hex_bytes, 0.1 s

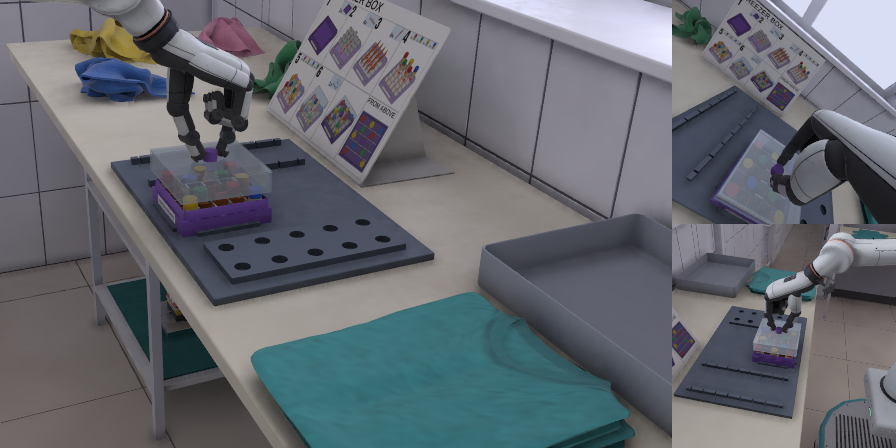R -159 479 1240, 3 100 2, 88 -4 47, 7, tips 21 44 177, 23 82 179, 9 63 92, -14 60 82, -31 59 75. Base. Camera 1460, 2 43 90, 100 -5 0

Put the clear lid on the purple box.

7FC7FF830800800800FFF800800800800800800800800800800800800800800800800800800
